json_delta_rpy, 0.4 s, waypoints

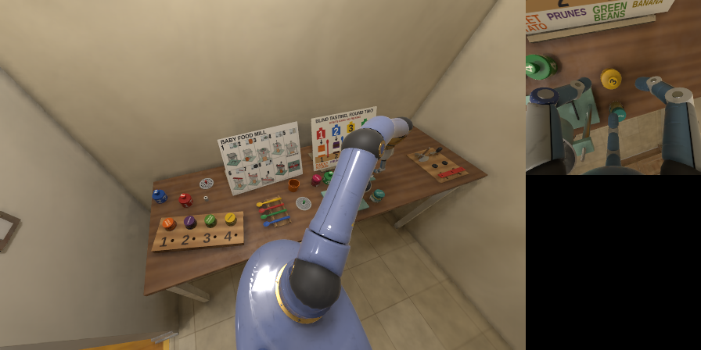R 466 -531 168, 19 -20 -96, -60 -80 5, 72, tips 0 -44 146, 38 22 146, -38 22 146. Base. Head -14 50. Camera 15 132 785, 62 -16 -77, -24 -97 0

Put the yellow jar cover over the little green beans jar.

{"arm": {"position": {"x": -1.8, "y": -16.3, "z": -105.4}, "rotation": {"roll": -7.2, "pitch": 2.8, "yaw": -22.3}, "thumb": {"thumb_x": 0.0, "thumb_y": -0.2, "thumb_z": 0.0}, "index": {"index_x": 0.3, "index_y": 0.2, "index_z": 0.0}, "middle": {"middle_x": -0.3, "middle_y": 0.1, "middle_z": 0.0}}, "base": {"forward": 0.0, "left": -0.1, "turn_left": 0.0}}
